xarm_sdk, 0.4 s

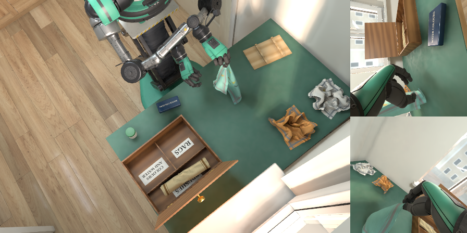R 491 80 1097, 35 3 -93, 93 9 36, 0, tips 16 40 126, 24 51 125, 8 49 126, -10 43 56, -22 42 51. L 404 -2 917, 50 51 -70, -71 70 0, 31, tips 15 -24 124, 24 -70 125, 6 -70 125, -10 -40 66, -21 -39 60. Base. Camera 953 -352 2203, -34 11 -93, 58 80 -12
right.set_servo_cartesian([491.3, 80.3, 1096.5, 159.2, 0.0, 95.3])
right.set_gripper_position(0)
right.move_thumb(16.1, 39.9, 125.5)
right.move_index(23.8, 50.6, 125.2)
right.move_middle(8.2, 48.9, 126.0)
right.move_ring(-10.0, 42.7, 55.6)
right.move_little(-21.9, 42.1, 50.8)
left.set_servo_cartesian([403.8, -1.8, 916.6, 179.8, 45.6, -134.5])
left.set_gripper_position(273)
left.move_thumb(15.1, -23.8, 124.4)
left.move_index(24.0, -69.7, 125.4)
left.move_middle(6.3, -69.7, 125.2)
left.move_ring(-10.2, -40.2, 66.3)
left.move_little(-21.4, -39.2, 59.5)
base.move(0.0, 0.0, 0.0)

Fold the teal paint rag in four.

right.set_servo_cartesian([491.3, 80.2, 1096.7, 159.2, 0.0, 95.3])
right.move_thumb(17.1, 62.1, 116.8)
right.move_index(21.4, 42.2, 121.7)
right.move_middle(5.0, 38.2, 120.4)
right.move_ring(-10.1, 42.9, 55.2)
right.move_little(-21.5, 42.1, 50.8)
left.set_servo_cartesian([403.8, -1.7, 916.8, 179.8, 45.6, -134.5])
left.set_gripper_position(272)
left.move_thumb(15.0, -24.0, 124.4)
left.move_index(24.0, -69.6, 125.4)
left.move_middle(6.3, -70.1, 125.3)
left.move_ring(-10.3, -40.3, 66.3)
left.move_little(-21.1, -39.1, 59.5)
base.move(0.0, -0.1, 0.0)
